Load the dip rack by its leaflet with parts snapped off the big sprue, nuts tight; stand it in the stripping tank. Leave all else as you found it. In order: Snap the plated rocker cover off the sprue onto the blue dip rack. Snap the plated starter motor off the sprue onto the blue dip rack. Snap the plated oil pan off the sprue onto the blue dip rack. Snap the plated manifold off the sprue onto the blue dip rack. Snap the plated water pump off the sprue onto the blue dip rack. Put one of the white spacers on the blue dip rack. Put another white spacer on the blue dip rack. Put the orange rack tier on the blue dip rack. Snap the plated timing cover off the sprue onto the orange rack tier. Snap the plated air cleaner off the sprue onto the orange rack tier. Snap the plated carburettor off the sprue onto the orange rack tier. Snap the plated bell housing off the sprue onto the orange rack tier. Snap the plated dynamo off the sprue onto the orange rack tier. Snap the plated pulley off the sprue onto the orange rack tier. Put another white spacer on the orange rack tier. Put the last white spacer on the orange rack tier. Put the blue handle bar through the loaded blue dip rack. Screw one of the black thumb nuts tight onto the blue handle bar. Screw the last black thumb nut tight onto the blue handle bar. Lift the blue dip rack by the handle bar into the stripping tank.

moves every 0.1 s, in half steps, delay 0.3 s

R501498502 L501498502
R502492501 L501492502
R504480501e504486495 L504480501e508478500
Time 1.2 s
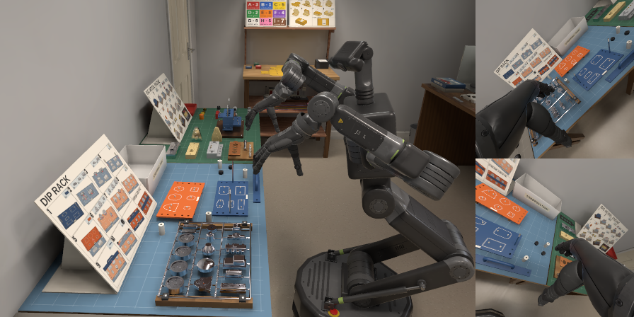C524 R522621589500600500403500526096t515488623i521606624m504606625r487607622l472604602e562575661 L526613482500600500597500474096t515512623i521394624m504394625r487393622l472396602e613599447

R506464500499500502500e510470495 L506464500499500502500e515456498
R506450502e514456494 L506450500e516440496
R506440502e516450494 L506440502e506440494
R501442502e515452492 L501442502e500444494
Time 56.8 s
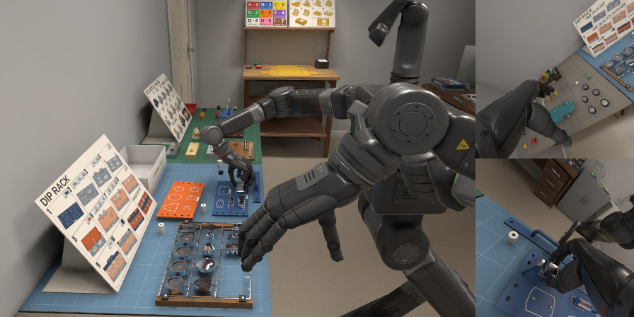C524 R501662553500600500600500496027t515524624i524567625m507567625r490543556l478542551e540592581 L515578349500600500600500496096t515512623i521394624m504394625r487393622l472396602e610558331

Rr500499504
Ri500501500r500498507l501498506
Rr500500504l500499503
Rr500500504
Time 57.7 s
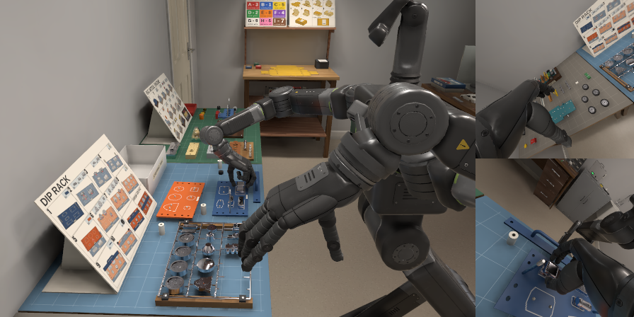C524 R501662553500600500600500496036t515521624i524572625m507572626r490541564l478540557e540592581 L515578349500600500600500496096t515512623i521394624m504394625r487393622l472396602e610558331

hold
R500500500r500500501l501500501
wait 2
R498494501
R498490501
R498482501
R499476498500502500500t500498500i500503500m499502500
R500462487500508500500t500496500i500504500m499503500
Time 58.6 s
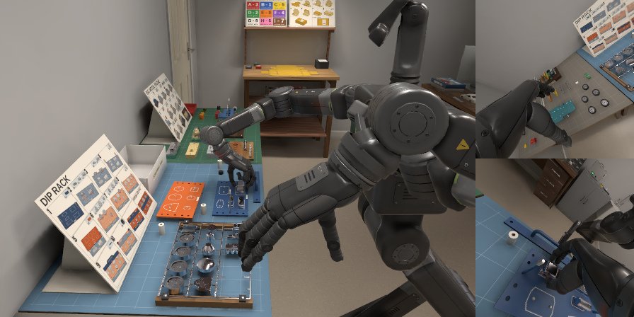C524 R501662553500600500600500496036t515521624i524572625m507572626r490541566l479540560e540592581 L515578349500600500600500496096t515512623i521394624m504394625r487393622l472396602e610558331

R498454472500514500500
R496456451500524500500m500502500e492482497
R494464432499534498500
R495468420499540498500
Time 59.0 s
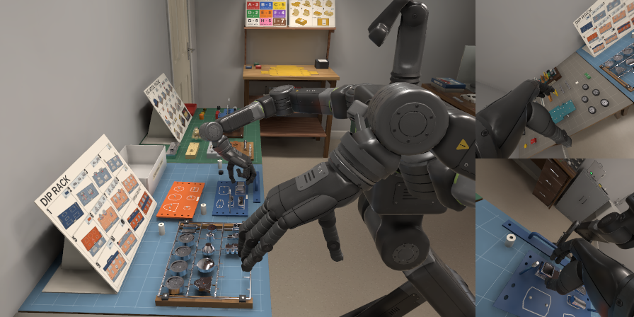C524 R500659552500600500600500495037t515521624i524573625m506573626r490541566l479540560e540590582 L515578349500600500600500496096t515512623i521394624m504394625r487393622l472396602e610558331

R495468416499542498500
R494468414500542500500
R494468414500542500500
R495468416498542501500e489494490
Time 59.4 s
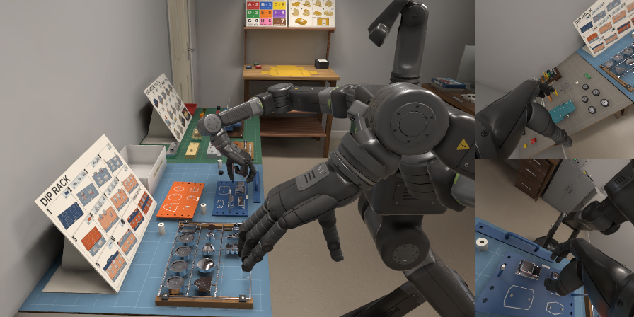C524 R500650540500600500597500474043t515518624i524575626m506576626r490541566l479540560e538588580 L515578349500600500600500496096t515512623i521394624m504394625r487393622l472396602e610558331

R495468416498542501500e489492490
R493470421498540501500e489492490
R494474423498538501500e488496488
R495484429498536501500e488498488
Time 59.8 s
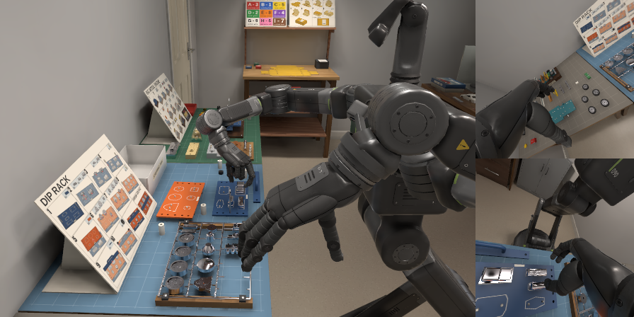C524 R499644523500600501586500448043t515518624i524575625m506576626r490541566l479540560e535588578 L515578349500600500600500496096t515512623i521394624m504394625r487393622l472396602e610558331

R495496434498534501500
R496512431500534500500
R494522423500538500500
R494528419498540501500
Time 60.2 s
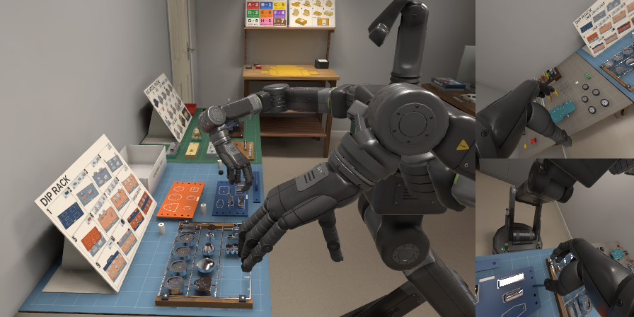C524 R498639508500600500569500428043t515518624i524575625m506576626r490541566l479540560e533587575 L515578349500600500600500496096t515512623i521394624m504394625r487393622l472396602e610558331

R496528418498542501500e484514477
R496528418498542501500e483512475
R495528416498542501500e479508470
R493528417498542501500
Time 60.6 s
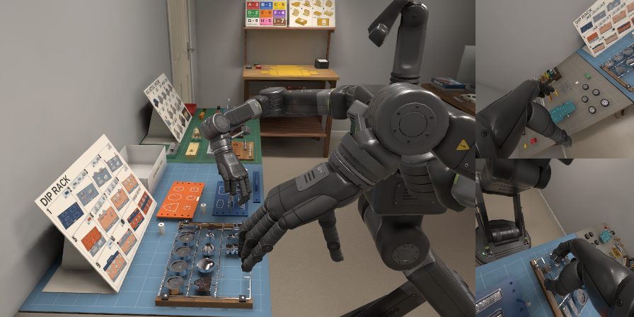C524 R497642495500600501553501415043t515518624i524575625m506576626r490541566l479540560e530590571 L515578349500600500600500496096t515512623i521394624m504394625r487393622l472396602e610558331

R493528417498542501500
R495528420498540501500
R496530427499536503500
R496534446501528502500
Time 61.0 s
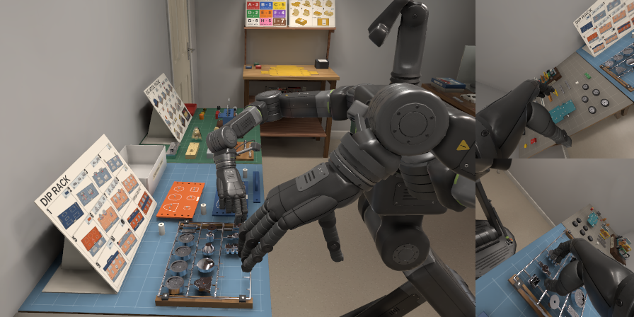C524 R496648476501600500524500403043t515518624i524575625m506576626r490541566l479540560e526592565 L515578349500600500600500496096t515512623i521394624m504394625r487393622l472396602e610558331

R496538469501518502500
R497540488e498514486
R499540498e501516493
R499532503e502514495
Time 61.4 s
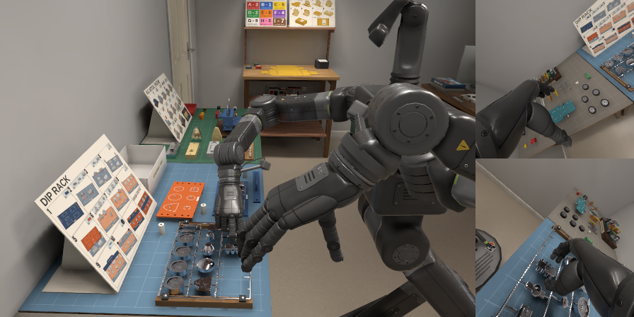C524 R496653463501600500502500400043t515518624i524575625m506576626r490541566l479540560e522594557 L515578349500600500600500496096t515512623i521394624m504394625r487393622l472396602e610558331

R501524502e501510497
Re502506499
R501504502
hold
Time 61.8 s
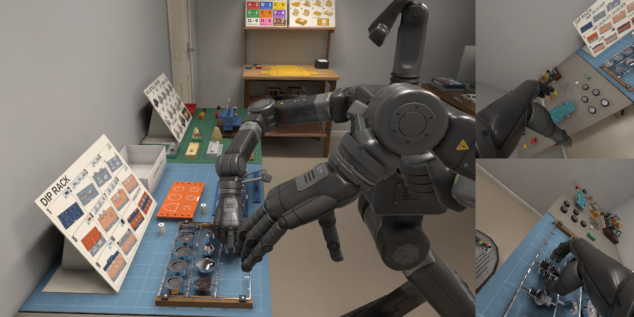C524 R495661460500600500496500400043t515518624i524575625m506576626r490541566l479540560e521597555 L515578349500600500600500496096t515512623i521394624m504394625r487393622l472396602e610558331

hold
Rt500504500i500497500m500497500
Rt500506500i500495500m500494500
Ri500495500
Rt500505500i500495500m500494500
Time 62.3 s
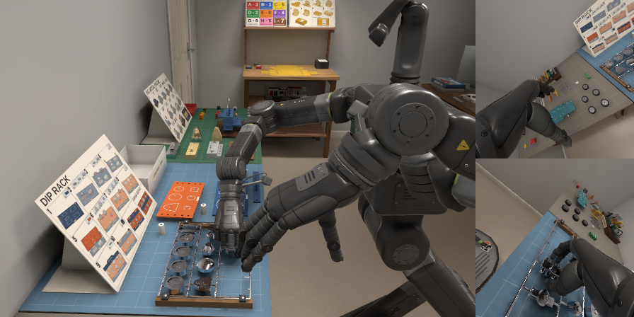C524 R496663460500600500496500400043t515518624i524575625m506576626r490541566l479540560e522598555 L515578349500600500600500496096t515512623i521394624m504394625r487393622l472396602e610558331

Rt500499500i500494500m500494500
Rt500501500i500499500m500499500
Rt501513497i499494498m500494497r500500499l500500499
Rt502526493i498490497m500490495r500500497l500500497
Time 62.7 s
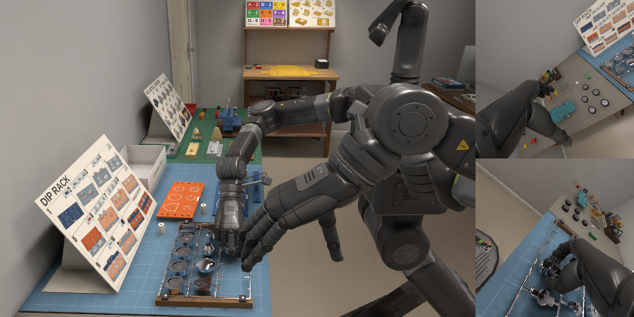C524 R495663460500600500496500400034t515522625i524571626m506570626r490541566l479540560e522598555 L515578349500600500600500496096t515512623i521394624m504394625r487393622l472396602e610558331

Rt503533489i498485496m499485494
Rr500500497
Ri498484495m499485494r500500497l501501498
Rl501501498
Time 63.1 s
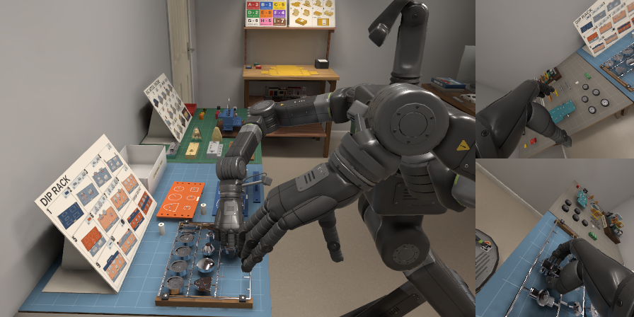C524 R496663460500600500496500400031t515523624i524569625m506569625r490541565l479540559e522598555 L515578349500600500600500496096t515512623i521394624m504394625r487393622l472396602e610558331

Rr500500497l501501498
Rr500500497l500500498
hold
Rt502531489r500501497l500500498
hold
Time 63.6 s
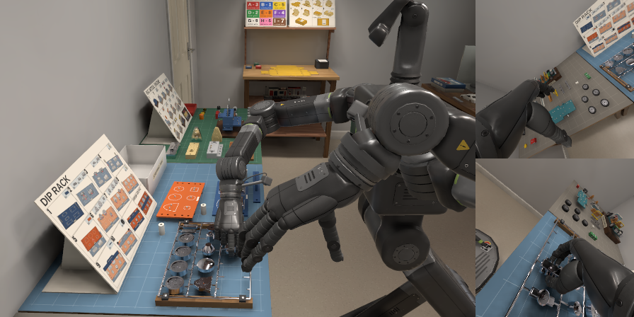C524 R496663460500600500496500400029t515524624i523568625m506568625r490541561l479541555e522598555 L515578349500600500600500496096t515512623i521394624m504394625r487393622l472396602e610558331

R499496503
Rr499501499l500501498
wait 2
R499492503r500501499
R497484504
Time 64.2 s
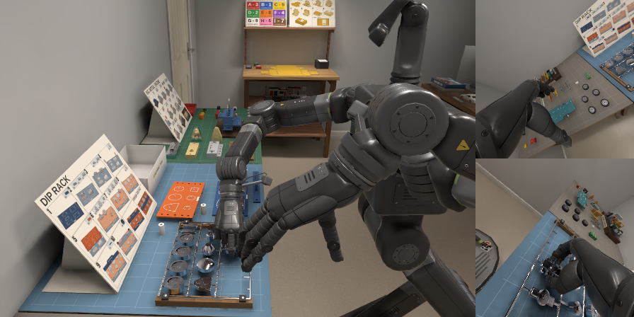C524 R496663460500600500496500400029t515524624i523568625m506569625r490542557l479541552e522598555 L515578349500600500600500496096t515512623i521394624m504394625r487393622l472396602e610558331

R497476504
R499468503
R499472503
R503490501
hold
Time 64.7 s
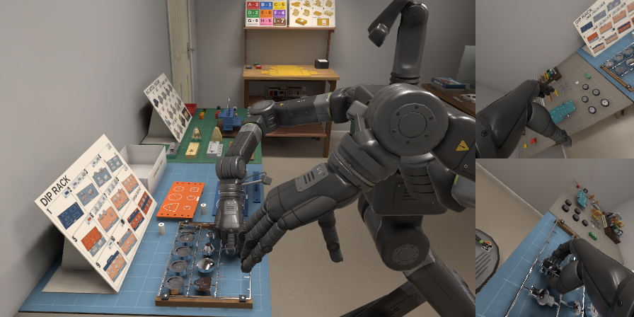C524 R495662460500600500496500400029t515524624i523569625m506569625r490543556l478542551e522598555 L514578349500600500600500496096t515512623i521394624m504394625r487393622l472396602e610558331

R500498500
hold
hold
hold
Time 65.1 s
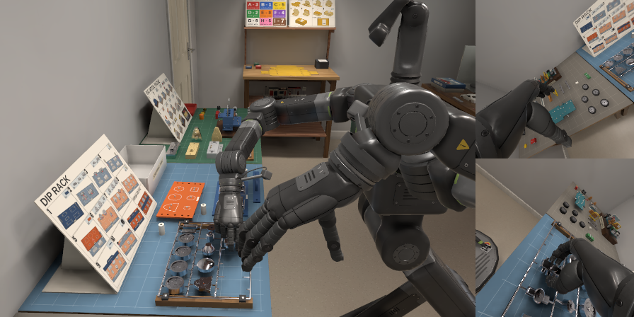C524 R495659460500600500496500400029t515524624i523569625m506569625r490543556l478542551e521596555 L515578349500600500600500496096t515512623i521394624m504394625r487393622l472396602e610558331

hold
hold
R501500502
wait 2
R501482511498504501500t501525493i499487497m500487496
R499466521498510501500t501521494i499490497m500489496
R496458542500520500500t501518495i499491498m500491497
R494466561499528498500t501516496i499492498m500492497e525470552
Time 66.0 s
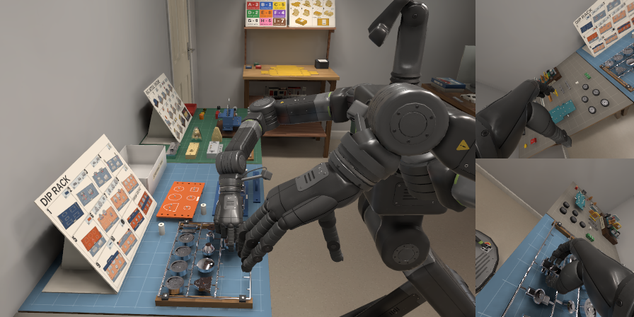C524 R495659460500600500496500400029t515524624i523569625m506569625r490543556l478542551e521596555 L515578349500600500600500496096t515512623i521394624m504394625r487393622l472396602e610558331

R493470577499536498500t501514497i499493499
R491470582500540500500t501513497i500494499m500492498
R492470584500542500500t501513497m500493498
R492468584500542500500t501512497
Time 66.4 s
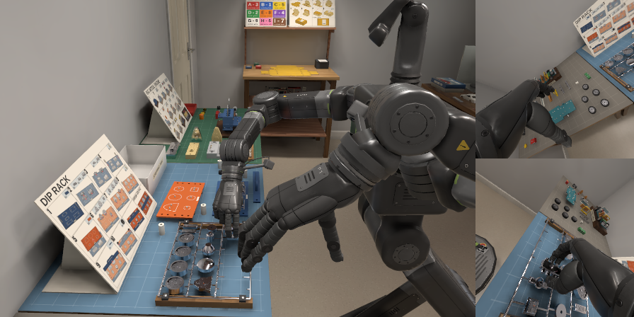C524 R494652469500600500482500402030t514524624i524569625m506569625r490543556l478542551e524592563 L515578349500600500600500496096t515512623i521394624m504394625r487393622l472396602e610558331

R492470584500540500500i499495499
R492468584502540499500
R492470584502540499500t502511498m499494498
R492470584500540500500e556476546
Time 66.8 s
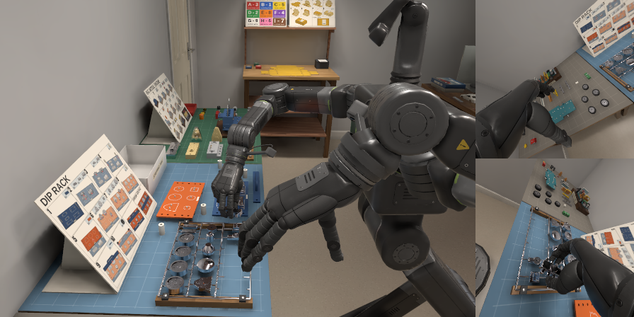C524 R493646485500600499456499410031t514523624i524569625m507569626r490543556l478542551e534587576 L515578349500600500600500496096t515512623i521394624m504394625r487393622l472396602e610558331

R492476579500538500500
R492480571500534500500
R492488566502532499500
R492494566500532500500
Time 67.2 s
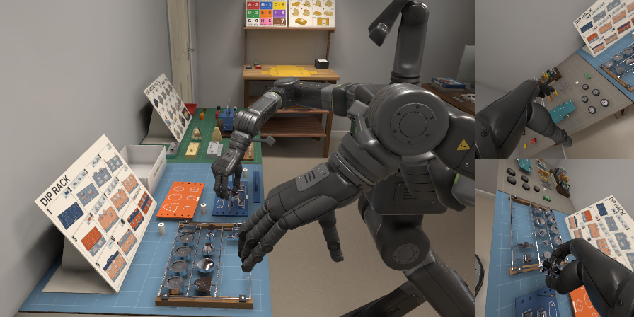C524 R491640501499600500433499426031t514523624i524569626m506569626r490543556l478542551e544584586 L515578349500600500600500496096t515512623i521394624m504394625r487393622l472396602e610558331

R493500563500532500500
R494506561500530500500
R493516563500530500500
R493530568500532500500
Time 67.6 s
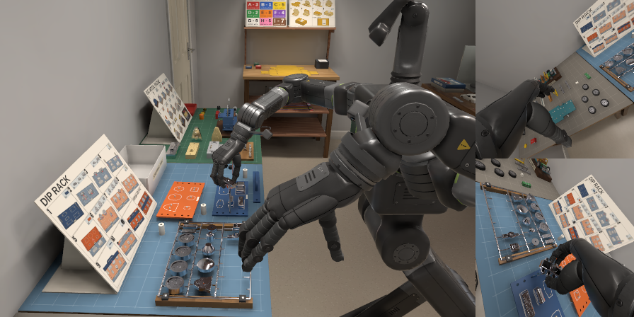C524 R489638513500600500418499442031t515523624i524569626m506569625r490543556l478542551e553582592 L515578349499600500600501496096t515512623i521394624m504394625r487393622l472396602e610558331

R492538575502536499500
R491546582502540499500
R490546585500542500500
R490548585500542500500
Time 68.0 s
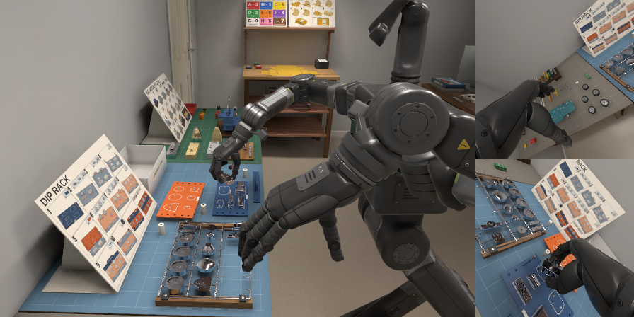C524 R488642526499600500408499460031t515523624i524569626m506569625r490543556l478542551e560582595 L515578349499600500600501496096t515512623i521394624m504394625r487393622l472396602e610558331

R492548579500540500500e519500507
R492548575500536500500e512504503
R493544554500526500500
R496544533500516500500
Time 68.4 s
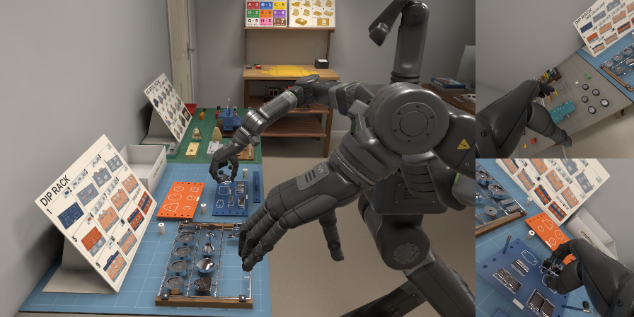C524 R486651542500600500401500487031t515523624i524569626m506569625r490543556l478542551e566584597 L515578349499600500600501496096t515512623i521394624m504394625r487393622l472396602e610558331

R498534514
R498524505
R498512501
hold
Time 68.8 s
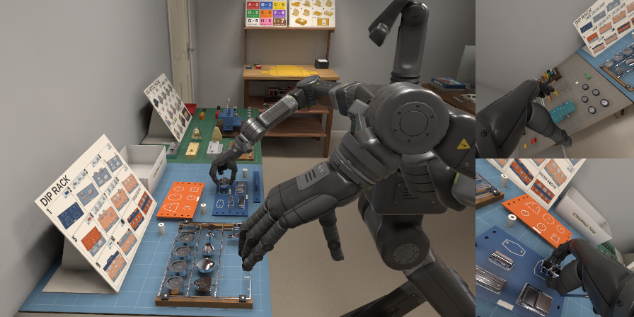C524 R485660551500600500400500503031t515523624i524569626m506569625r490543556l478542551e568586598 L515578349499600500600501496096t515512623i521394624m504394625r487393622l472396602e610558331

R500502500
R500500500500502500500
hold
hold
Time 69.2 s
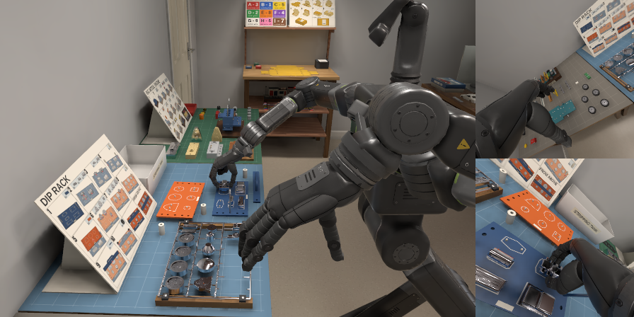C524 R485662551500600500400500503031t515523624i524569626m506569625r490543556l478542551e568587597 L515578349499600500600501496096t515512623i521394624m504394625r487393622l472396602e610558331

R498500501
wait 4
R497500499
hold
hold
hold
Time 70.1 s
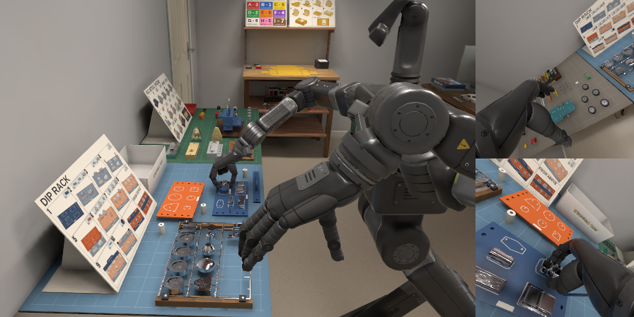C524 R485662551500600500400500504031t515523624i524569626m506569625r490543556l478542551e568587597 L515578349499600500600501496096t515512623i521394624m504394625r487393622l472396602e610558331

R498502501
R496504500
R496508500
R497508499
R498508501
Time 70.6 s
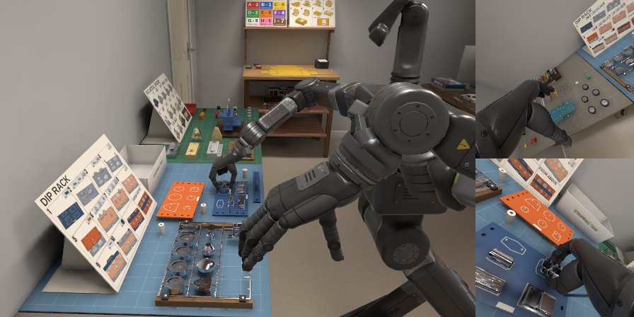C524 R485663551500600500400500504031t515523624i524569626m506569625r490543556l478542551e567587597 L515578349499600500600501496096t515512623i521394624m504394625r487393622l472396602e610558331

R498506501
hold
hold
R498502501
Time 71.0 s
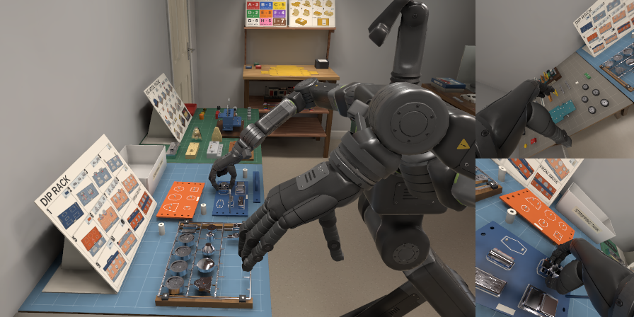C524 R484664551500600500400500504031t515523624i524569626m506569625r490543556l478542551e567588597 L515578349499600500600501496096t515512623i521394624m504394625r487393622l472396602e610558331

hold
hold
Rt501506499i500497499m500498499
Rt499500500i500499500m500499500
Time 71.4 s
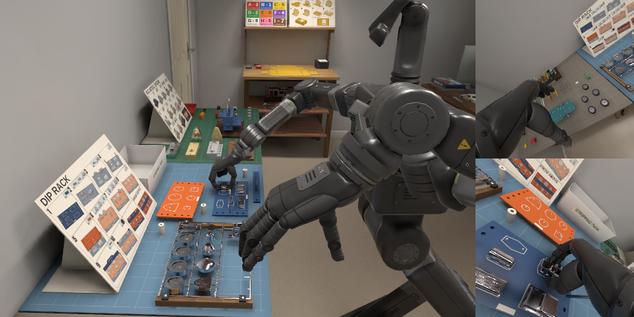C524 R485664551500600500400500504031t515523624i524569626m506569625r490543556l478542551e567588597 L515578349499600500600501496096t515512623i521394624m504394625r487393622l472396602e610558331

Rt500499500i500501500m500501500
R498500501t500498500i500502500m500502500
Rt500498500i500503500m500503500
Rt500497500i500503500m500503500
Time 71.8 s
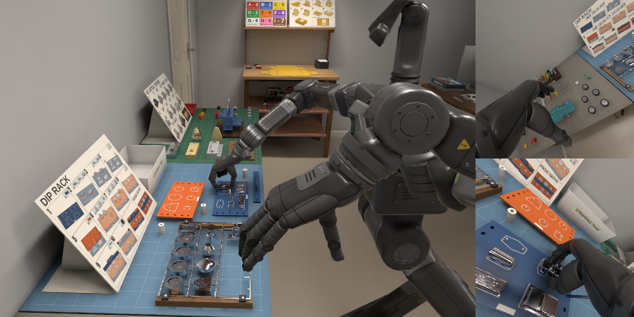C524 R485665551500600500400500504033t515521624i524569626m506569625r490543556l478542551e566588597 L515578349499600500600501496096t515512623i521394624m504394625r487393622l472396602e610558331

Rt500496500i500504500m500503500
Rt500496500
hold
Rt500498500m500501500
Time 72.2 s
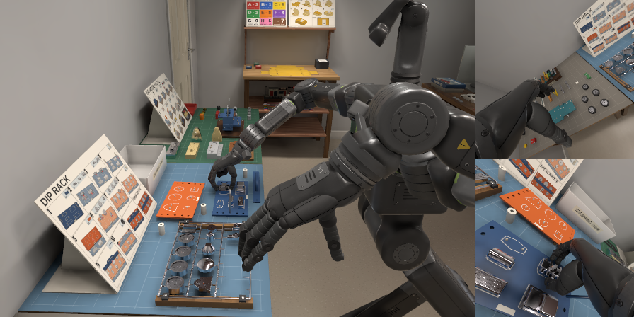C524 R484665551500600500400500504038t515519624i524572626m506572625r490543556l478542551e566588597 L515578349499600500600501496096t515512623i521394624m504394625r487393622l472396602e610558331

R498498501t500499500
R496498502t500501500
Ri500501500m500501500r500500501l500500501
R496498502t500502500r500500503l500499504
Rt500502500r500499504l501497504
Rr500498507l500499504
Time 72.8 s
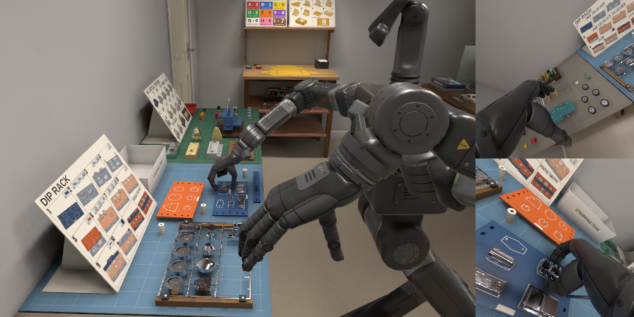C524 R484664551500600500400500504044t515516624i524575626m506574625r490543556l478542551e566588597 L515578349499600500600501496096t515512623i521394624m504394625r487393622l472396602e610558331

Rr500499504
Rr500501503l500500502
Rr500500502
R498498501l500500502
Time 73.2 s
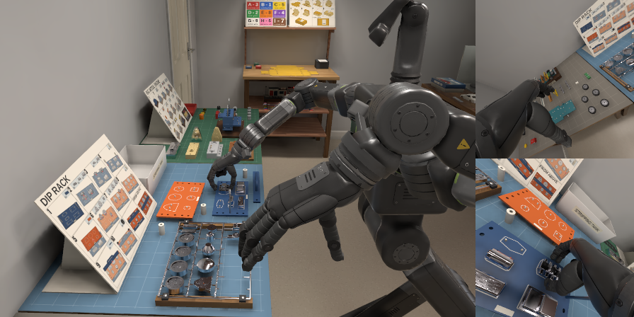C524 R484664551500600500400500504043t515518624i524576626m506575625r490541560l479539555e566588597 L515578349499600500600501496096t515512623i521394624m504394625r487393622l472396602e610558331

R498494501l500500502
R498486501r500499501
R498478501
R499470498500498500500t500503500i500497500m500497500r500500501l501499501
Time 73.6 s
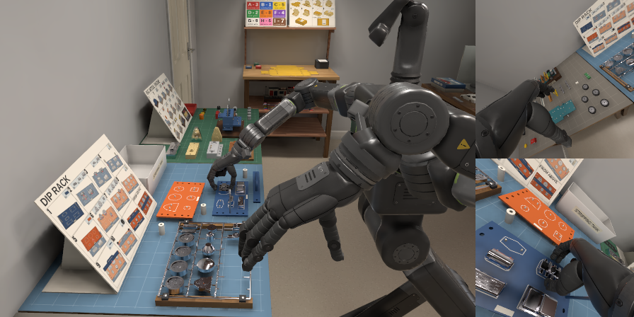C524 R484664551500600500400500504042t515518624i524576626m506575625r490541564l478540557e566588597 L515578349499600500600501496096t515512623i521394624m504394625r487393622l472396602e610558331

R501460488500492500500t500505500i500494500m500495500r500500501
R503452474500484500500t500505500m500495500
R505452455500474500500t500501500i500499500m500499500
R508460438499464498500t501508499i499496499m500496499r500500499
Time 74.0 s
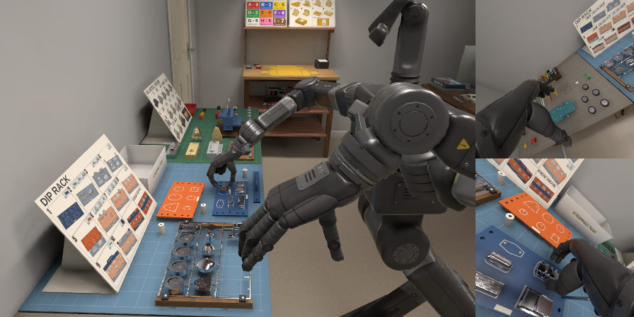C524 R484660551499600500400499503040t515519624i524574626m506574625r490540565l478539559e567587597 L515578349499600500600501496096t515512623i521394624m504394625r487393622l472396602e610558331

R508464429499460498500t500501500i500499500m500498500r499500500
R509464427500458500500t500506499i499496499m500497499e477486493
R509462427500458500500t501512497i499493499m500494498r500500497l500501498
R510464429500456500500t500499500i500501500m500501500r500500501l500501500
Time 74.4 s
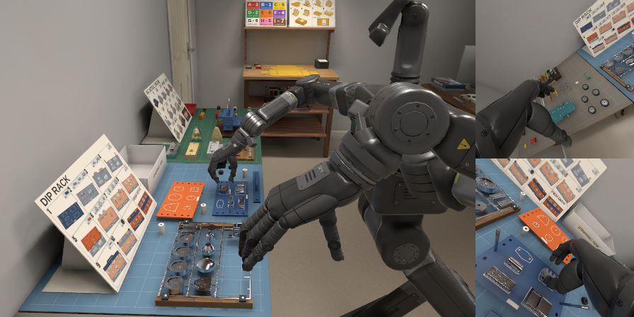C524 R486651542500600500401500485029t515525624i524569625m506569625r490540566l479539559e567585598 L515578349499600500600501496096t515512623i521394624m504394625r487393622l472396602e610558331

R509464427499456498500i501503501m500502501r500500501l500500501
R508466429500458500500t499492502r500500502
R507472437500462500500
R507480446500466500500
